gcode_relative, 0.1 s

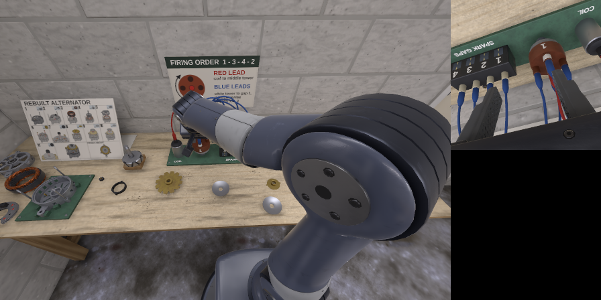R 481 213 247, 49 -2 -87, 3 100 -1, 60. Base. Head -2 46. Camera 21 151 663, 69 -3 -72, -4 -100 0

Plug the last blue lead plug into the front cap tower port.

G91 G1 X-1.4 Y-0.8 Z1.6 A0.3 B0.2 C0.6 S59.9
